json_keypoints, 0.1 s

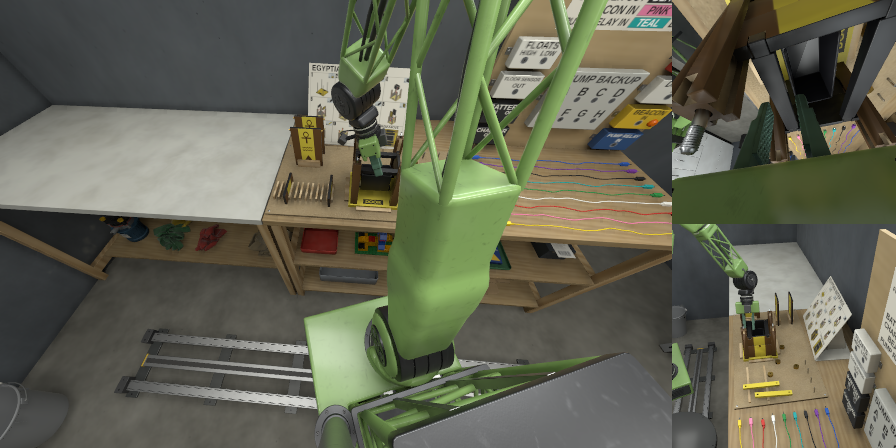R 511 -91 130, -13 -35 -93, 94 -34 -1, 30. Camera 12 176 599, 57 -15 -81, -25 -97 0
{"arm": {"points": [527.4, -49.7, 241.8, 488.0, -82.6, 130.5, 534.8, -99.8, 130.2]}}

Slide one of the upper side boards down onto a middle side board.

{"arm": {"points": [526.4, -48.9, 268.5, 488.2, -82.0, 156.9, 535.1, -98.5, 156.8]}}
